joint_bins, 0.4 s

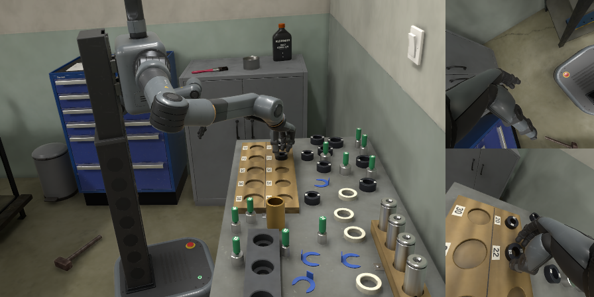R joints -9 83 -11 127 78 -42 -6, 467 -310 901, -1 0 -100, 77 64 -1, 41, tips 16 17 124, 26 74 125, 6 75 125, -13 42 57. L joints -32 18 -8 132 8 -100 8, 239 316 776, -62 9 -78, -78 -5 62, 96, tips 17 13 122, 29 -106 123, 6 -107 125, -18 -107 121. Torso joints 673. Base. Camera -12 -1564 1543, 19 89 -42, 97 -24 -8

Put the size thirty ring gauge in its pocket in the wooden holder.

134 134 141 107 128 122 158 192 128 117 128 129 141 127 128 141 127 128 127 135 128 128 128 128 128 128 128 255 128 128 128 128 128 128 128 128 128 128 128 128 128 128 128 128
